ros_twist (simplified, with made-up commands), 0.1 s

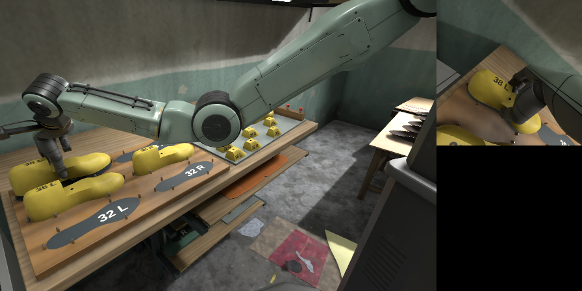R 391 699 67, 0 -1 -100, 89 45 0, 42, tips 19 25 148, 31 85 150, 8 88 150, -14 51 67. Base. Camera -256 448 444, 83 -28 -48, -31 -95 2

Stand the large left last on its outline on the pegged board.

twist: {linear: {x: 0.005, y: 0.000, z: -0.036}, angular: {x: 0.00, y: 0.00, z: 0.00}}
gripper: {position: 0.027}
thumb: {thumb_x: 0.000, thumb_y: 0.000, thumb_z: 0.000}
index: {index_x: 0.000, index_y: 0.000, index_z: 0.000}
middle: {middle_x: 0.000, middle_y: 0.000, middle_z: 0.000}
ring: {ring_x: 0.000, ring_y: 0.000, ring_z: 0.000}
cmd_vel: {linear: {x: 0.000, y: 0.000}, angular: {z: 0.00}}
